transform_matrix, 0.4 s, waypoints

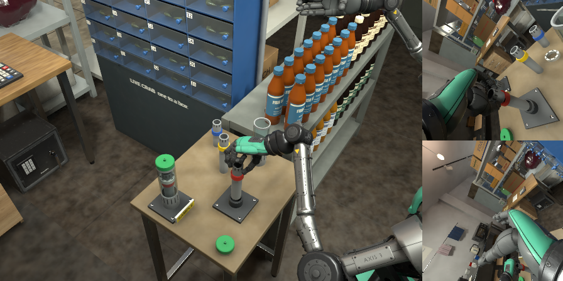R 575 -45 574, -8 99 12, 99 9 -6, 96, tips 15 -12 123, 21 106 124, 4 106 125, -13 107 122, -28 104 102. L 569 272 189, 17 32 -93, -95 -20 -24, 28, tips 14 -23 125, 23 -66 126, 6 -67 125, -10 -41 61, -21 -40 55. Camera 102 839 996, 51 -51 -69, -71 -70 -2
right matrix: 0.067 0.995 -0.080 0.575 -0.114 0.087 0.990 -0.045 0.991 -0.057 0.120 0.574; gripper: 0.096; thumb: 0.015 -0.012 0.123; index: 0.021 0.106 0.124; middle: 0.004 0.106 0.125; ring: -0.013 0.107 0.122; little: -0.028 0.104 0.102
left matrix: 0.265 -0.950 0.167 0.569 -0.925 -0.202 0.322 0.272 -0.272 -0.240 -0.932 0.189; gripper: 0.028; thumb: 0.014 -0.023 0.125; index: 0.023 -0.066 0.126; middle: 0.006 -0.067 0.125; ring: -0.010 -0.041 0.061; little: -0.021 -0.040 0.055

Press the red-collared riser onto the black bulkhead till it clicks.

right matrix: 0.067 0.995 -0.080 0.575 -0.115 0.087 0.990 -0.045 0.991 -0.057 0.120 0.574
left matrix: 0.262 -0.952 0.156 0.570 -0.928 -0.204 0.312 0.272 -0.265 -0.227 -0.937 0.183; gripper: 0.013; thumb: 0.015 -0.030 0.124; index: 0.023 -0.062 0.125; middle: 0.006 -0.064 0.125; ring: -0.010 -0.041 0.060
